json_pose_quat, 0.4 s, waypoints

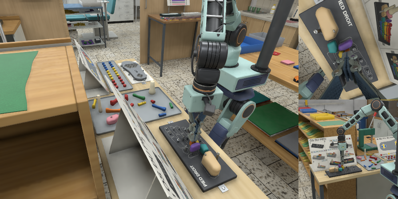R 435 336 944, 0 0 -100, 99 -16 1, 0. Base. Camera 764 697 1389, -34 -76 -55, -92 39 3
{"arm": {"position": [0.435, 0.336, 0.944], "rotation": [0.003, 0.763, 0.646, 0.001], "gripper": 0.000}, "base": [0.000, 0.000, 0.000]}

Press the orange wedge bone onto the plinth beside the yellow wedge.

{"arm": {"position": [0.434, 0.336, 0.924], "rotation": [-0.002, 0.763, 0.646, 0.000]}}
